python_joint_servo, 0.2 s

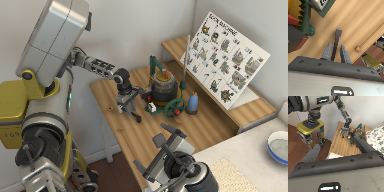R joints 108 69 -88 90 -20 99 -107, 356 -239 468, -34 81 -48, 66 57 49, 110. L joints -8 59 -16 124 53 -74 -6, 326 279 52, 18 -17 -97, -68 -74 0, 28. Torso joints 478. Base. Camera 292 -661 1061, 7 72 -69, 99 -11 0
right.servo_j([1.893, 1.205, -1.535, 1.577, -0.356, 1.732, -1.867])
right.gripper.move(0.110)
left.servo_j([-0.140, 1.026, -0.279, 2.163, 0.919, -1.298, -0.108])
left.gripper.move(0.028)
torso.move(0.478)
base.move(0.000, 0.000, 0.000)

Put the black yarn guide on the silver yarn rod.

left.servo_j([-0.135, 0.999, -0.308, 2.127, 0.888, -1.275, -0.124])
